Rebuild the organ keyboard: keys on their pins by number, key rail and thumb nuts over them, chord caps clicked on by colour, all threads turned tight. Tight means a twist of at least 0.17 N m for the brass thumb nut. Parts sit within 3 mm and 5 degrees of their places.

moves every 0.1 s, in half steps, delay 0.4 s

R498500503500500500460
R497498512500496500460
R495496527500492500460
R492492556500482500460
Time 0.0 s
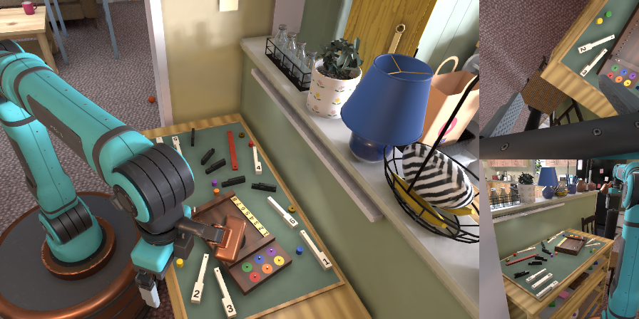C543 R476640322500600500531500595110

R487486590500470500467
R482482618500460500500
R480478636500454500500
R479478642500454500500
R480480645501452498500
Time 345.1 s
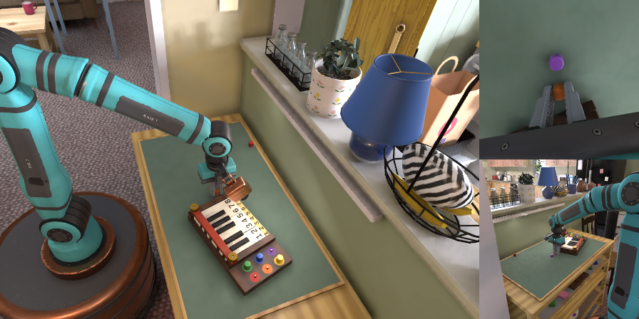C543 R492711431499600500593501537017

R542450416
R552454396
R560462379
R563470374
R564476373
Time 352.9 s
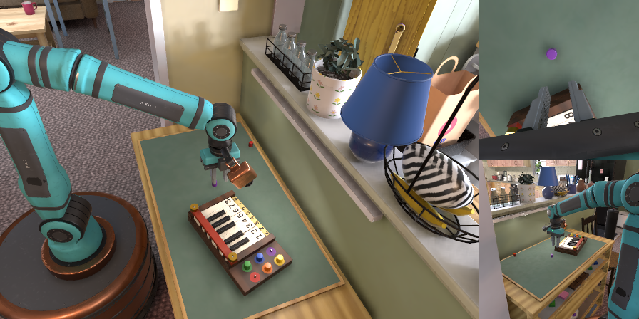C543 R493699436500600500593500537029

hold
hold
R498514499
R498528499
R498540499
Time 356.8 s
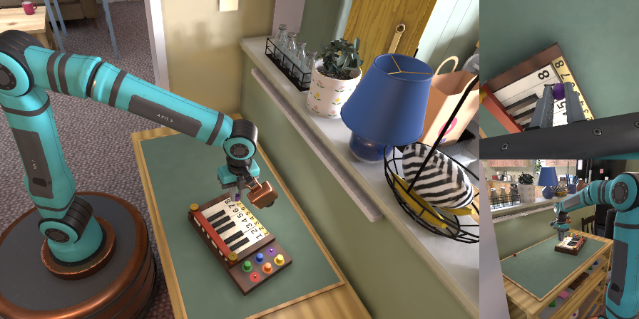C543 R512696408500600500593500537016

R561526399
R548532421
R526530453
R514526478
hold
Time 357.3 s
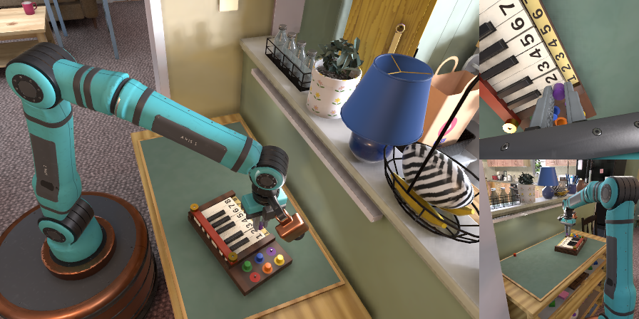C543 R528697383500600500593500537016

R499508502
hold
hold
hold
hold
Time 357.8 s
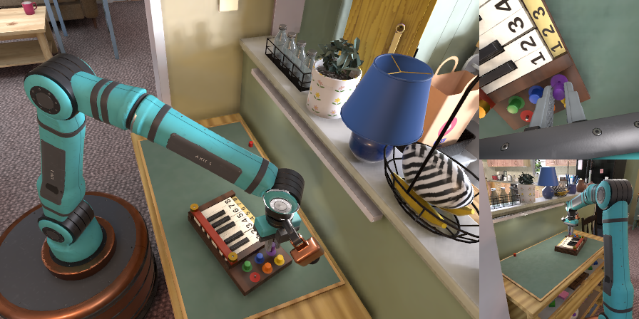C543 R533702375500600500593500537016

R498506499
R498510499
R498514499
R497514501
R499516502
R499518502
R498516499
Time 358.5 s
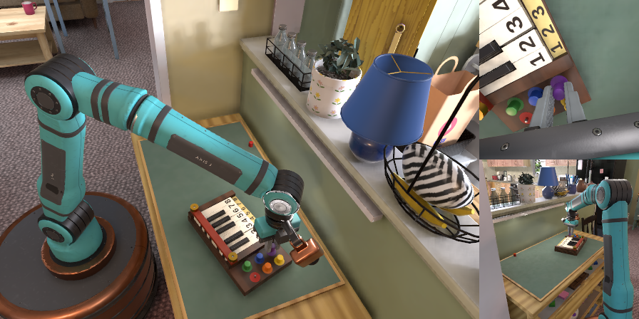C543 R533703375500600500593500537016

R497510501
hold
hold
R497514501
R497524501
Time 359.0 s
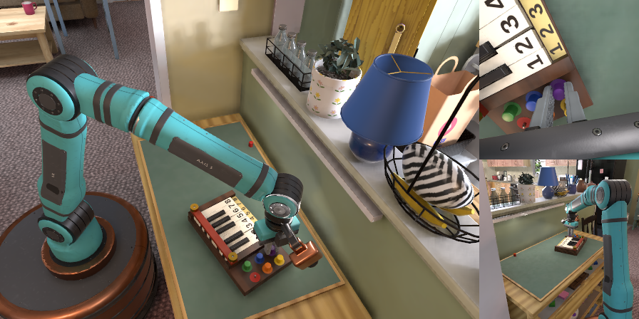C543 R533706375500600500593500537016

R497532501
R497538501
R497544501
R497550501
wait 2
R497546501501502503500
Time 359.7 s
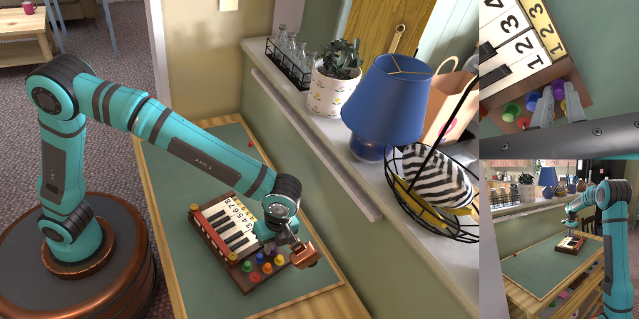C543 R533706375501600500593499537016

hold
hold
R497534501
R497522501
R497510501
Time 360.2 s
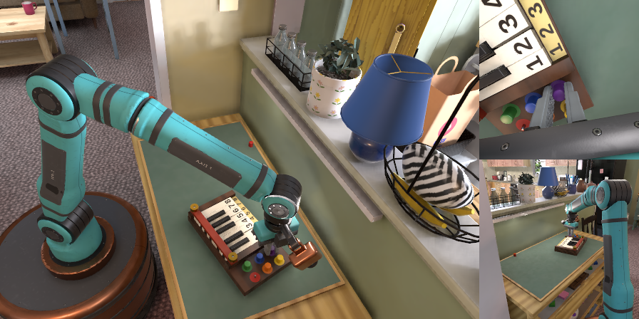C543 R533707375501600500593499536016

R497498501
R497496501
hold
hold
R497498501
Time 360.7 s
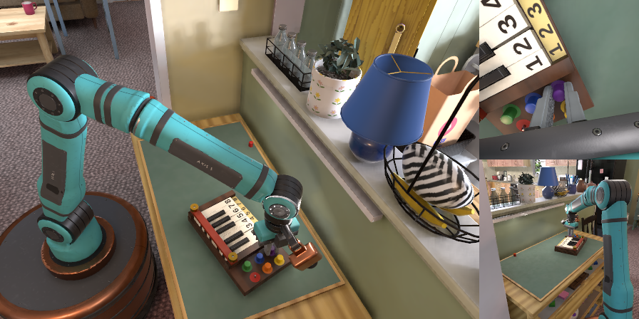C543 R533707375500600500593500536016

R497500501500500500510
R497500501500500500508
hold
R498502499
hold
hold
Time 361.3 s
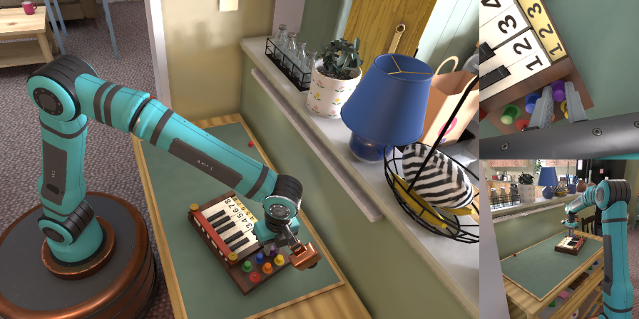C543 R533707375500600500593500536026

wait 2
R499482502
R499464502
R498458503500498500500
R497468505498492499500
R495478511498482499500
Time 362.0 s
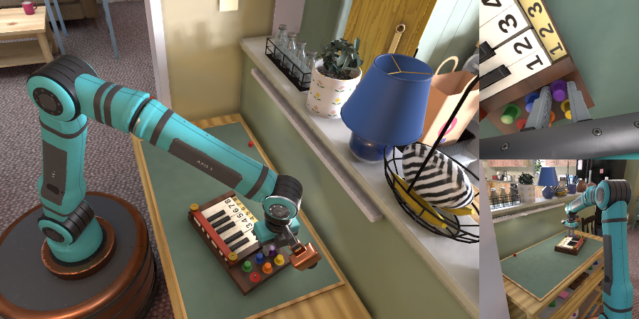C543 R533707375500600500593500536024

R494484517498472499500
R490486524498462496500
R488490528498454496500
R487490532496452495500
R487492532497450498500
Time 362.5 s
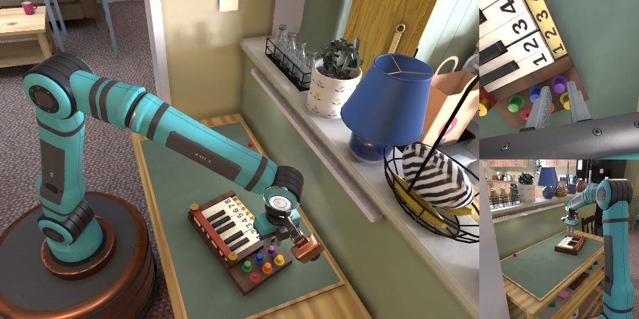C543 R533700376500600499590500544024

R489494533497450498500
R487494532497450498500
R487492532495450497500
R486492534494450499500
R488494535494450499500
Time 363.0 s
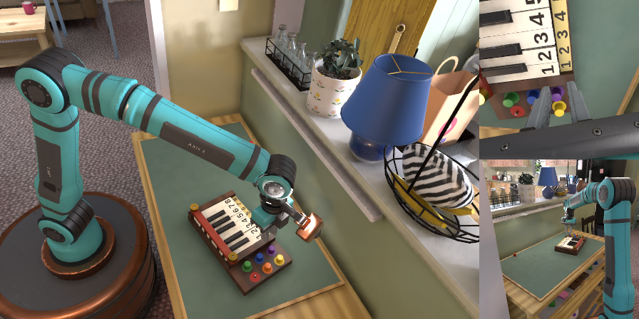C543 R531698383503600498570500572024

R490496536494452499500
R490496536494452499500
R491496537494450499500
R491498537496450500500
R490496536496450500500
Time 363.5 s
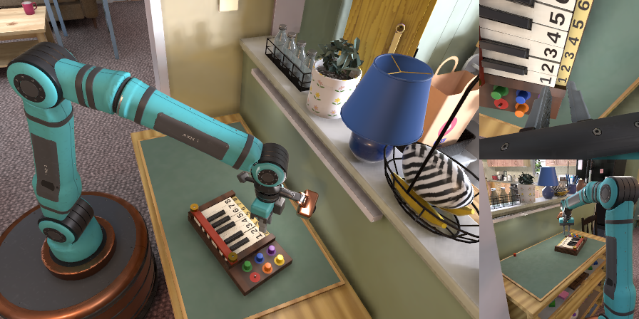C543 R528696390506600495540502592024

R490496536494452499500
R491494537493452500505
R491496537493452500500
R492498540493450500500
R491498541493450500500
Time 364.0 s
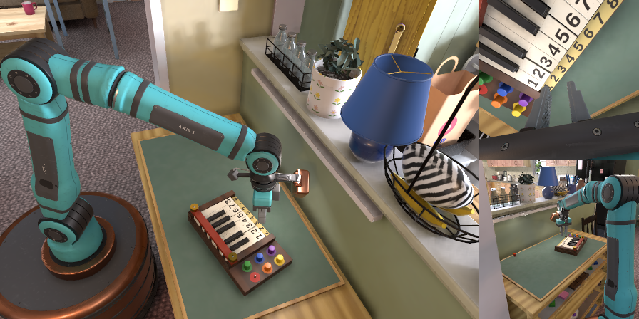C543 R527695397508599493504507600024

R491498541493450500500
R491496541492450502500
R491498541492452502500
R491498541490452501500
R493498542490452501500
